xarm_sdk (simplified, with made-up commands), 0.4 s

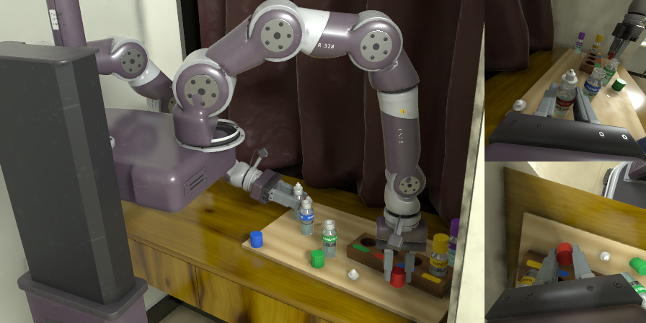R 208 -524 69, -1 0 -100, -27 96 0, 29. L 425 -215 67, 2 -96 -27, -100 -2 0, 33. Base. Camera -734 -704 770, 79 44 -42, 46 -88 -6
right.set_servo_cartesian([207.7, -524.4, 68.6, 179.8, -0.4, -164.2])
right.set_gripper_position(264)
left.set_servo_cartesian([425.0, -215.5, 66.8, 179.9, -74.6, -88.6])
left.set_gripper_position(302)
base.move(0.0, 0.0, 0.0)

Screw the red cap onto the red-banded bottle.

right.set_servo_cartesian([239.4, -478.3, 151.0, 179.4, -0.1, -142.9])
right.set_gripper_position(219)
left.set_servo_cartesian([424.9, -215.3, 66.9, 180.0, -74.7, -88.7])
left.set_gripper_position(279)
